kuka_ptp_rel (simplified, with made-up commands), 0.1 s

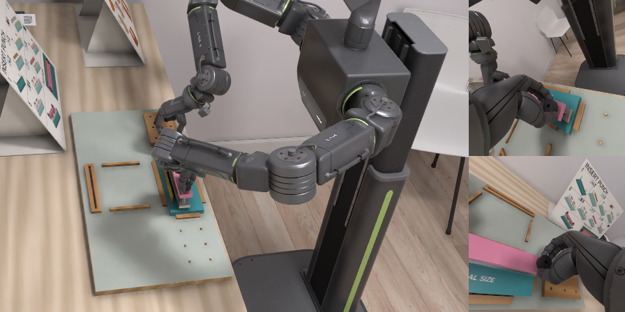R joints 111 27 -126 124 57 -76 126, 463 -104 100, -1 2 -100, 93 -37 -2, 19, tips 10 23 104, 19 55 104, 4 54 104, -9 35 47, -18 35 43. L joints 94 37 -108 90 132 -67 -87, 464 102 101, 1 0 -100, 58 81 1, 19, tips 13 -23 104, 20 -55 105, 5 -55 104, -9 -35 47, -18 -35 43. Torso joints 689. Base. Camera 827 1305 1208, -29 -73 -62, -96 26 14

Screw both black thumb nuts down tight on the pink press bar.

R: PTP_REL {A1 2.05, A2 -2.24, A3 -2.20, A4 -0.28, A5 2.14, A6 1.68, A7 2.33}
R: GRIP(4.4)
L: PTP_REL {A1 1.00, A2 -0.65, A3 -1.78, A4 -0.36, A5 1.40, A6 0.10, A7 -1.94}
L: GRIP(4.3)
